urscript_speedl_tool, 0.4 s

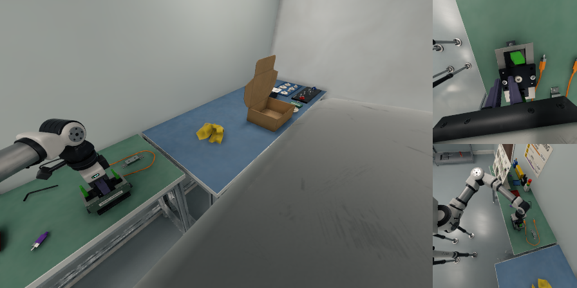R -371 452 319, -1 100 0, -76 0 65, 16. Base. Camera 538, 0 64 77, 100 0 0

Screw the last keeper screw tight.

speedl(in_tool([0.000, 0.000, 0.001, 0.00, 0.00, -0.07]), a=5)
rq_move(255)
set_base([0.000, 0.000, 0.000])
